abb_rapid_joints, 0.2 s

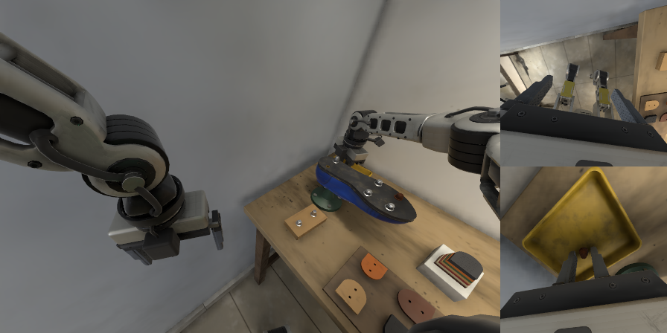R joints 85 48 -114 47 -73 68 -92, 530 -464 29, 0 0 -100, -100 2 0, 27. L joints 153 2 -139 133 -37 33 -111, 271 68 182, 0 0 -100, 0 -100 0, 110. Torso joints 413. Base. Camera 122 -17 492, 72 -15 -67, -21 -98 0
T_ROB_R: MoveAbsJ [85.0,47.6,-113.7,47.1,-73.4,68.1,-92.0], vmax, fine, tool0;
T_ROB_R: g_MoveTo 26.7;
T_ROB_L: MoveAbsJ [152.9,2.4,-139.4,133.0,-37.0,32.6,-110.9], vmax, fine, tool0;
T_ROB_L: g_MoveTo 110.0;
Set_torso [412.7];
Set_base [0.0,0.0,0.0];

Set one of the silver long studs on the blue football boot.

T_ROB_R: MoveAbsJ [87.3,48.8,-113.6,49.3,-74.2,69.8,-93.0], vmax, fine, tool0;
T_ROB_L: MoveAbsJ [153.0,2.4,-139.4,133.1,-37.0,32.6,-110.8], vmax, fine, tool0;
